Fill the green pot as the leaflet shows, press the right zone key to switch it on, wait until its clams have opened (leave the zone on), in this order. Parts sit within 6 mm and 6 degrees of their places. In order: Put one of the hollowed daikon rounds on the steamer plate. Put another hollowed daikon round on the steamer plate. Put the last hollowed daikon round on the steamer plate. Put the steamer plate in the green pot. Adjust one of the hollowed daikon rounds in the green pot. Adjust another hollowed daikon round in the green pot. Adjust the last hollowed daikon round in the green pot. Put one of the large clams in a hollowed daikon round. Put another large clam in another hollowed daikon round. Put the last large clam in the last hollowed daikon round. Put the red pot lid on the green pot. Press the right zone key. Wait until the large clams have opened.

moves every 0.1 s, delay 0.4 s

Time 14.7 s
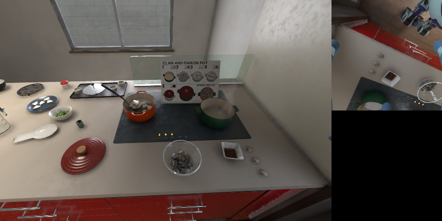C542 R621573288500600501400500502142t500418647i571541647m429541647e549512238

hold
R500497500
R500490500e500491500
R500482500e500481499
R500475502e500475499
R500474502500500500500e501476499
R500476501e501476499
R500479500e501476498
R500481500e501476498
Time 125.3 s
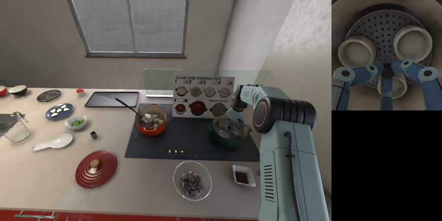C542 R598661392500600500414500552013t500487645i514508646m488507645e575565315

Rt500493500i506503500m493504500
Rt500491500i506504500m493504500
Rt500494501i504502501m495503501
Ri501501500
hold
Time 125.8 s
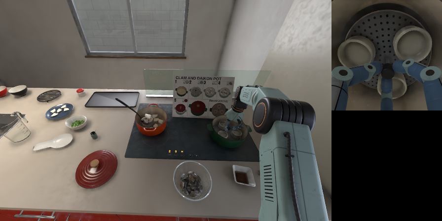C542 R598662392500600500414500552018t500484646i516509646m486508646e575566315

hold
R500492500
R500483500
R502473500500503500500
R504470501500508500500t500505500i496498500m504497500
R508478503500519500500
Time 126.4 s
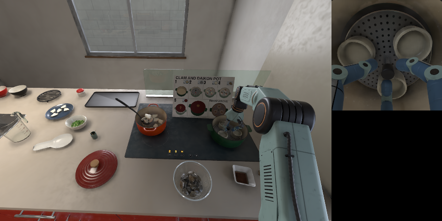C542 R598662392500600500414500552032t500476647i521512646m479512647e575566315

R512490504499529500500t500506500i496498500m504497500
R515499504499534500500i496498500m504498500
R516502504500534499500t500506498i494496497m507496497
R514503504500530499500t500501500i498499500m502500500
R511502503500525500500
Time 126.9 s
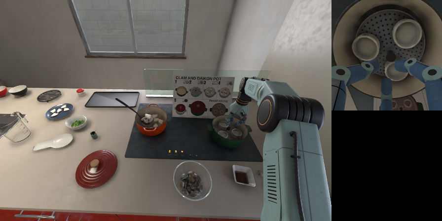C542 R601649393500600500427500568025t500480647i518511646m482510647e576562313

R508502502500518500500
R505501502500512500500
R503501501m499500500
hold
hold
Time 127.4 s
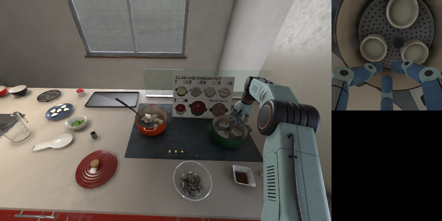C542 R608650395500600500473500596017t500484647i515509646m486508646e579568315

hold
R500510500
R500520499
R500528499
R500530500
R500527500
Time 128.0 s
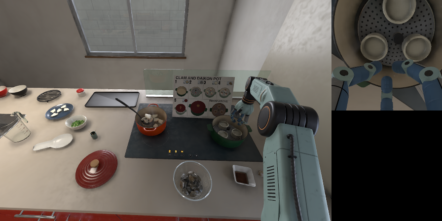C542 R609650395500600500480500598018t500483647i515509646m485509646e580570315

R500519500
R500510500
hold
R500500500
Rt500505500i496497500m504498500
